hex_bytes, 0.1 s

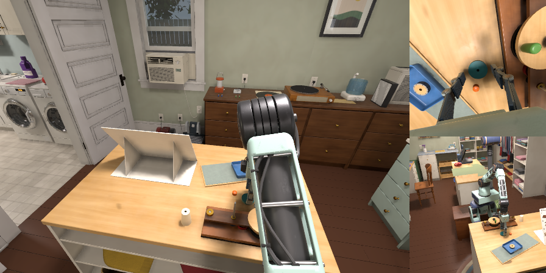R 195 639 579, 0 100 0, -17 0 -99, 74. Base. Camera 685, 0 52 85, 100 0 0

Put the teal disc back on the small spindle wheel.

80080080080080080076B800800800
